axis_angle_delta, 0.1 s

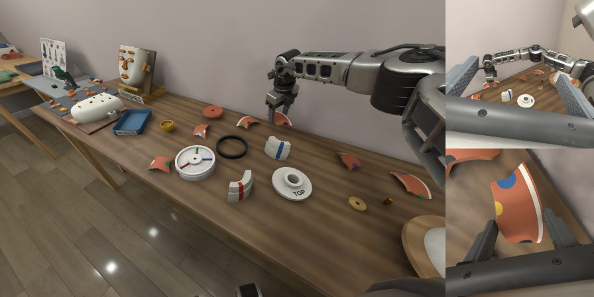R 621 -334 92, 12 -17 -98, 34 -92 20, 65. L 320 134 519, 18 -98 -7, -96 -16 -23, 110. Base. Head -10 44. Camera 121 -14 434, 71 -12 -69, -17 -98 0

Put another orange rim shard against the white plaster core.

right position: -0.3 1.2 2.2; rotation: -0.93 0.20 0.31 7.1; gripper: 6.1
left position: 0.0 0.0 0.0
base: 0.0 0.0 0.0
head: 0.0 -0.1
